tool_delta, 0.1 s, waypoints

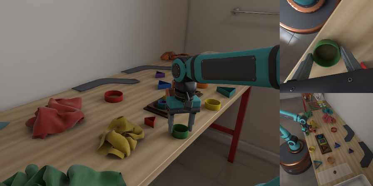R 159 434 702, 0 100 0, -98 0 -19, 63. Camera 462, 1 39 92, 100 -3 0

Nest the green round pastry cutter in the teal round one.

R500500501500500500494
